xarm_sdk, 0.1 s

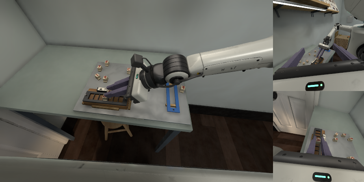R 393 123 94, 10 81 -58, 100 -7 7, 21. L 253 290 347, 55 -81 -18, -82 -57 6, 128. Base. Camera 143 4 444, 59 3 -80, 5 -100 0
right.set_servo_cartesian([392.8, 123.3, 93.7, 173.3, -54.5, 91.3])
right.set_gripper_position(138)
left.set_servo_cartesian([253.3, 290.2, 347.4, 161.8, -79.1, -37.4])
left.set_gripper_position(850)
base.move(0.0, 0.0, 0.0)

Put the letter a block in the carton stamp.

right.set_servo_cartesian([392.9, 123.3, 90.7, 173.3, -54.5, 91.3])
right.set_gripper_position(0)
